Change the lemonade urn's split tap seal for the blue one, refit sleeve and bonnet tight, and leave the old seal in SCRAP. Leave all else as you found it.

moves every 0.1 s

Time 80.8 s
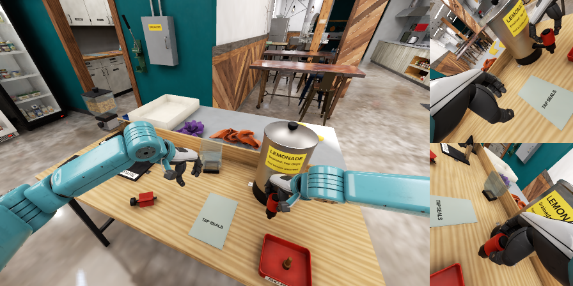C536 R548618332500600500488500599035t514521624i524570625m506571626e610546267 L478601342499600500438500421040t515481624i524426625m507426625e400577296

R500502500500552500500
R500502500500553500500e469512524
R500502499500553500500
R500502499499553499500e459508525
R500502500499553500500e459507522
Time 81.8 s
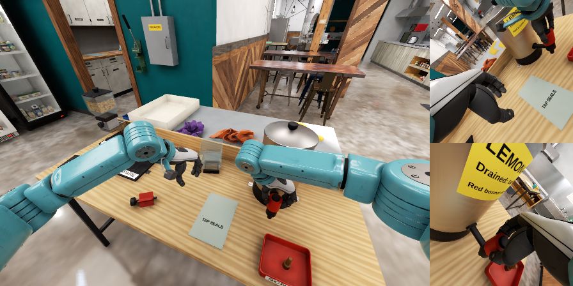C536 R548618331500600500598500482035t515521624i524570625m506571625e575553287 L478601342499600500438500421040t515481624i524426625m507426625e400577296

R500499500500536500500
R499496500
R499496500500504500500e497495501
R500496500
Rt503519495i498490497
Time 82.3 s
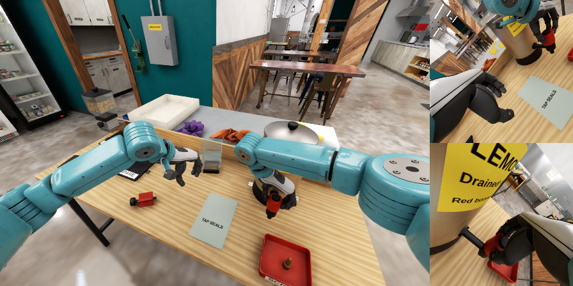C536 R548617331500600500592500460035t515521624i524571625m506571626e568552288 L478601342499600500438500421040t515481624i524426625m507426625e400577296

hold
hold
R500499500500499500500t502512498i499494499m500494498
R500501500500498500500t500502500i500499500m500499500
R500501500500495500500t500499500i500501500m500501500
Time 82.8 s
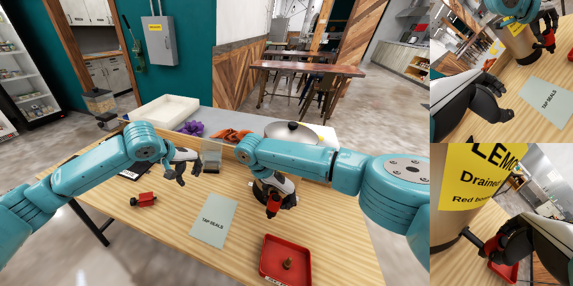C536 R548618331500600500592500462037t515520625i524571625m506572626e568552288 L478601342499600500438500421040t515481624i524426625m507426625e400577296

R500501500500489500500t500499500i500501500m500502500
R500501500500471500500t500498500i500502500m500502500
R500501500500454500500t499498500i500503500m500503500
R500500499500445501500t499496500i500504500m500504500e534481492 L500500500
R500500499500444501500t499498500
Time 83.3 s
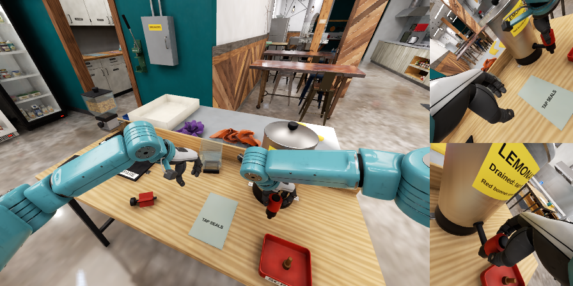C536 R548618332499600500596501529044t515516625i524576625m506576626e579547286 L478601342499600500438500421040t515481624i524426625m507426625e400578296

R500500500500444500500t500499500m501502499e538481486
R499501499500444500500t500501500
R499500499500443500500e540485479
R500500499500443501500
R500500499500444501500e536489475
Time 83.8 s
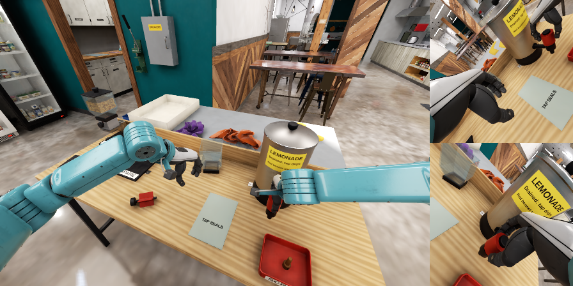C536 R548618331500600500525500597045t515517625i524577625m507577625e598539276 L478601342499600500438500421040t515481624i524426625m507426625e400577296

R500500500500445501500
R500500500500449500500
R500500500500455500500e505480492
R500500500500461501500
R500499502500471501500e486474505 Le500499500
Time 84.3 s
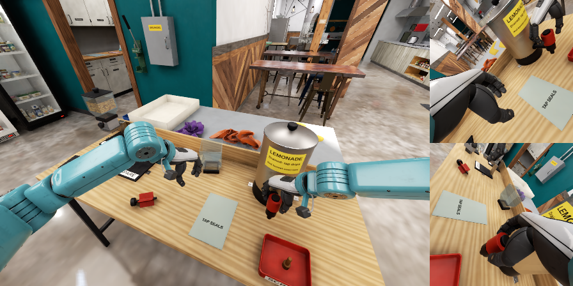C536 R548619331500600499446500584045t515517625i524577625m507578625e605531270 L478602342499600500438500421040t515481624i524426625m507426625e400578296

R501499503501479501500m500499500e492489504 Le500501501
R500499502501481500500
R500500501500481500500
R500500500500481500500e518539492
R500500500500478500500e514542493
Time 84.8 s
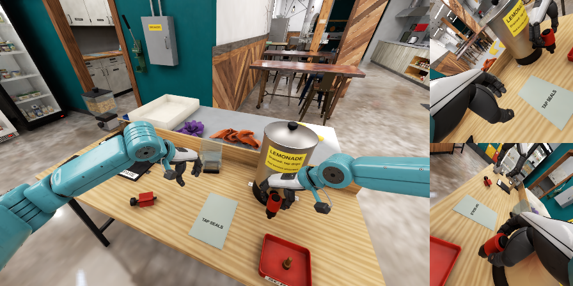C536 R548618332500600500421500561045t515517625i524577625m507577625e608536269 L478601342499600500438500421040t515481624i524426625m507426625e399577296

R500500500500469500500e505547497
R500501500500461500500e494548504
R500500499501468501500
R500500499501483501500
hold
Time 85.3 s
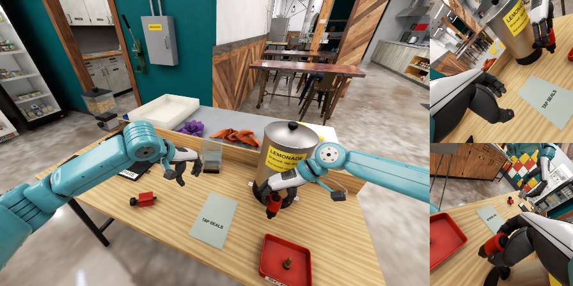C536 R548618331499600500402499519045t515517625i524577625m507577625e607554269 L478601342499600500438500421040t515481624i524426625m507426625e400577296

hold
hold
R499500501500501499500t500504500i500497500m500497500
R499500501500502499500t500506500i500495500m500495500
Ri500495500
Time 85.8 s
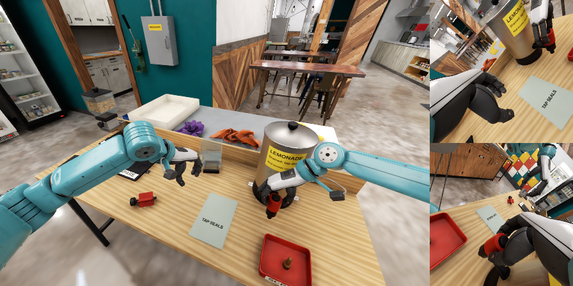C536 R548618331500600500402500520039t515519625i524573625m507573625e606553270 L478601342499600500438500421040t515481624i524426625m507426625e400577296

R500500500500501500500t500500499i500495500m500495500
Ri500498500m499500500
R500500500500504500500t501509498i500497499m500497499
R501500500500516500500t501518497i499495499m500495498
R501500500500530500500t502523495i499492498m500491497e512480491
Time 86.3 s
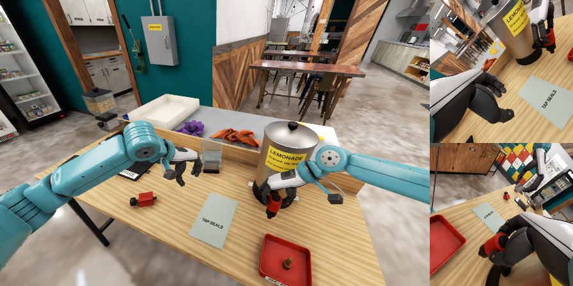C536 R548618331500600500406500535036t515521624i524571625m507572625e608552268 L478601342499600500438500421040t515481624i524426625m507426625e399577296

R500500500500537500500
R500500500500535500500i499491498m499490497
R499500500499532501500e502481498
R499500499499530501500t502519496e503497497
R499500499500531500500e504512496
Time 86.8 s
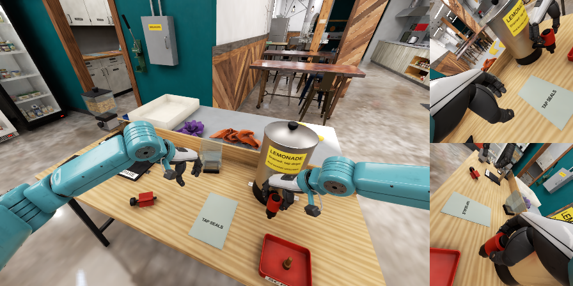C536 R548618331500600500442500581035t514522624i524571625m506572625e611542266 L478601342499600500438500421040t515481624i524426625m507426625e399577296

R499500500500536500500
R500500500500542500500
R500500501500548500500
R500500501500554500500e477514520
R500500501500558500500
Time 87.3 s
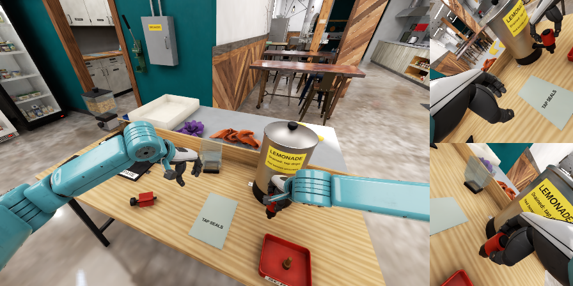C536 R548618331499600500520500598035t514521624i524571625m506572625e607551270 L478601342499600500438500421040t515481624i524426625m507426625e399577296

R500500501500559500500e460512528
R500499500499559499500
R500500500499559499500e454513524
R500500500499559499500e454506521
R500500500499559499500e454497518
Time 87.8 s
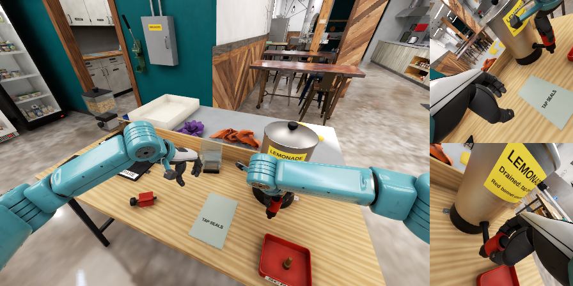C536 R548618332499600501595501532035t514521624i524571625m506572625e585556282 L478601342499600500438500421040t515481624i524426625m507426625e400577296

R500500500499559500500t504520495e456492515
R500500499499559500500e457489513
R500499499499547500500
R500499499499524500500e483498504
R500499499499507500500
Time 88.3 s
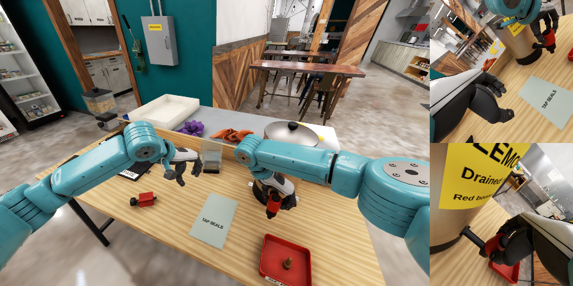C536 R548618331500600501592501461035t514521624i524571625m506572625e569553288 L478601342499600500438500421040t515481624i524426625m507426625e400577296

hold
hold
hold
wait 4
Rt502510498i499495499m500495499
R500498499500499500500t499500500i500499500m500499500
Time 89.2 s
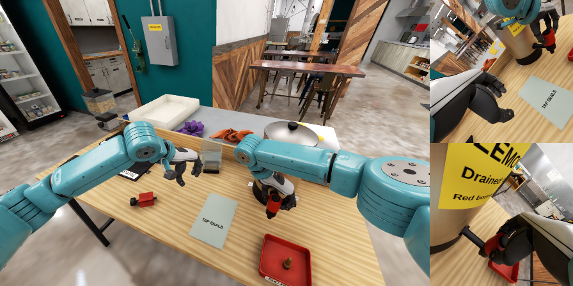C536 R548618331500600500592500461035t515521624i524571625m506572625e568553288 L478601342499600500438500421040t515481624i524426625m507426625e400577296

R500498499500495500500t500499500i500501500m500501500
R500499500500488500500t500499500i500502500m500502500
R499499500500471500500t500499500i500503500m500503500
R499500500500454500500t499498500i500503500m500503500e527485495
R500500499500445500500t499497500i500503500
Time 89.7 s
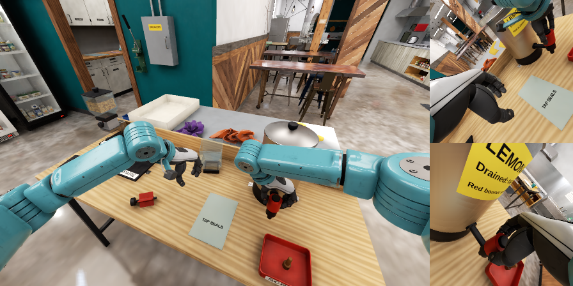C536 R548618331500600500599500489041t516518624i524574625m506574625e575550287 L478602342499600500438500421040t515481624i524426625m507426625e400577296

R500500499500444501500e536481490
R500500500500444501500t500499500m500501500
R500500500500444500500e539484483
R500500499500444500500
R500500499500444500500t500501500e539488476
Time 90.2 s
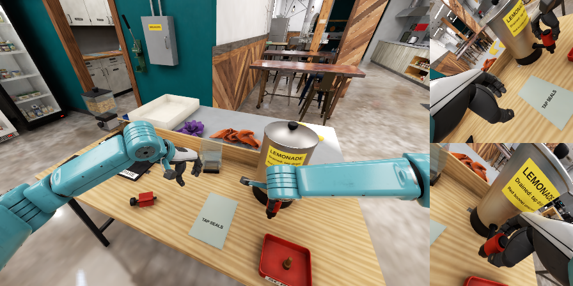C536 R548618331500600500553500585045t515516625i524577625m506576625e594541279 L478601342499600500438500421040t515481624i524426625m507426625e400577296

R500500499500443501500
R500500500500444501500e529488477
R500501500500449500500
R500500500500455500500
R500500500499461501500
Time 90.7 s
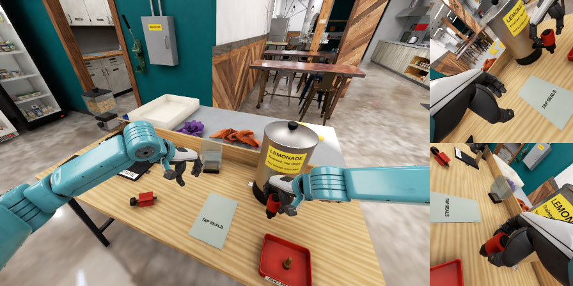C536 R548618331501600500462501593044t515517625i524577625m506577625e607534269 L478601342499600500438500421040t515481624i524426625m507426625e399577296

R500499501500470501500
R500499502501478501500e491487505
R500499502501482500500
R500500501500482500500
R500501500500481500500e517537492
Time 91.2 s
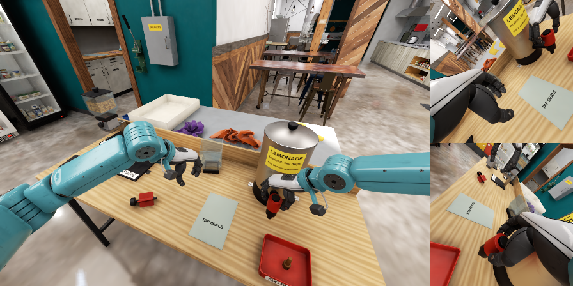C536 R548618331500600500427500569045t515517625i524577625m506577625e606532270 L478601342499600500438500421040t515481624i524426625m507426625e400577296

R500500500500476500500e513544494
R500500500500468500500e505549497
R500500500500461500500e494547503
R500500500501469501500
R499500500501484501500
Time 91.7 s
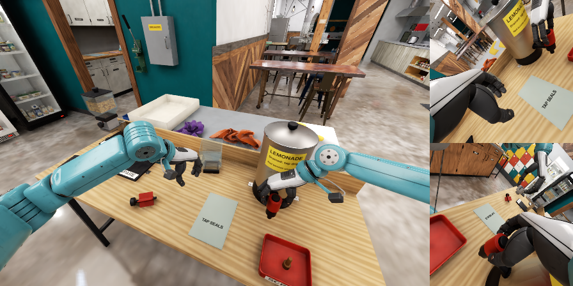C536 R547618331499600500403499523045t515517625i524577625m506577625e607554269 L478601342499600500438500421040t515481624i524426625m507426625e399577296

R500499500
hold
hold
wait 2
R500501500
R500502501
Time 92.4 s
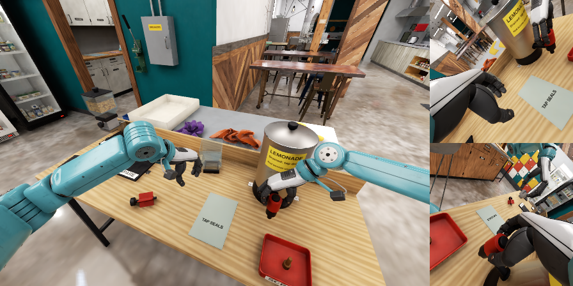C536 R548618331499600500402499519045t515517625i524577625m506577625e606554270 L478601342499600500438500421040t515481624i524426625m507426625e400577296

hold
R500500500
hold
hold
R500500500500501499500t500504500i500496500m500496500
Rt500505500i500495500m500495500
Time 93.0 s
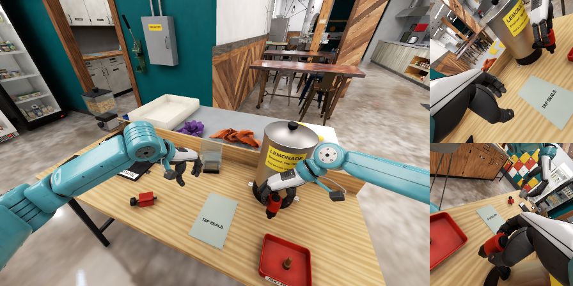C536 R548618331500600500402500519041t515518625i524575625m506575625e606554270 L478601342499600500438500421040t515481624i524426625m507426625e400577296

R500500500500501500500t500505500i500495500m500495500
Rt500499500i500495500m500495500
R500500500500502500500t500501500i500499500m501500500
R500500500500504500500t501509498i499497499m500497498
R501500500500516500500t502518497i499494499m500494498e508490494
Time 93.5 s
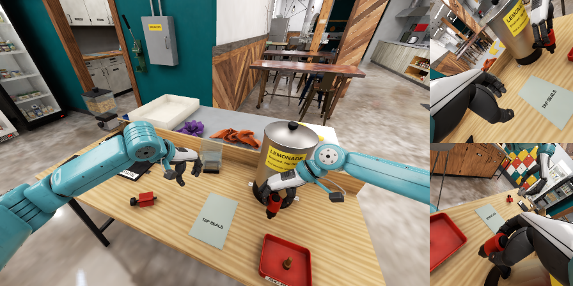C536 R548618331500600500403500525037t515520624i524572625m506572625e607554269 L478601342499600500438500421040t515481624i524426625m507426625e400577296

R501500500500530500500t502522495i499491498m500491497
R500499500500537500500
R499500500500535500500i499489497m500490497e505470496
R499500499499531501500e501477499
R499500499499530501500i498489498e503496497
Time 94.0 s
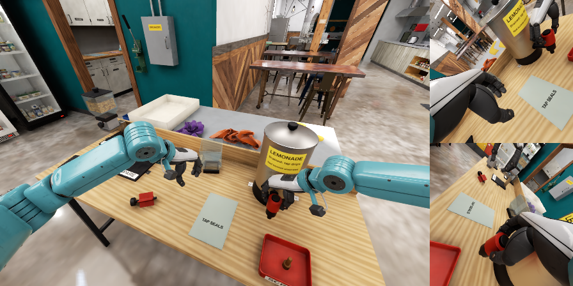C536 R548619331500600500433500574035t514522624i524571625m507572625e611543266 L478602342499600500438500421040t515481624i524426625m507426625e400577296

R499500499499531500500e504514496
R499500499500537500500
R500500500500542500500t505520495
R500499500500548500500
R500499500500554500500e477513520
